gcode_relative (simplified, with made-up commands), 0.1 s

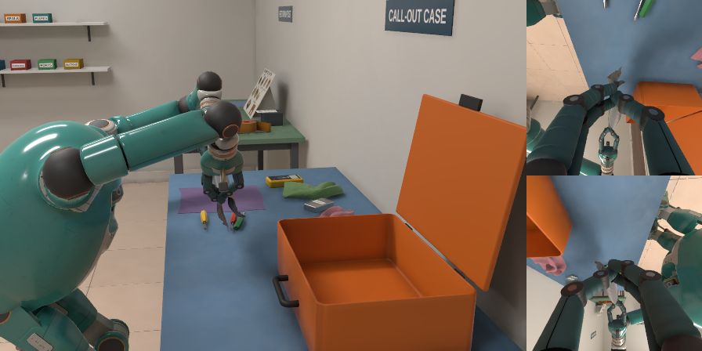R 427 -354 1028, 1 57 -82, -100 0 0, 0, tips 0 -4 144, 12 0 146, -12 4 147. L 432 -20 1025, 0 -56 -83, 100 1 0, 0, tips 0 3 146, 12 -4 147, -12 -4 147. Base. Camera 347 -1591 1419, 13 95 -27, 99 -14 -1

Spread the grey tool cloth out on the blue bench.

T1 G91 G1 X-8.4 Y0.4 Z-3.1
T2 G91 G1 X-8.5 Y-0.7 Z-2.7 A0.4 B0.2 C0.0 S0.0
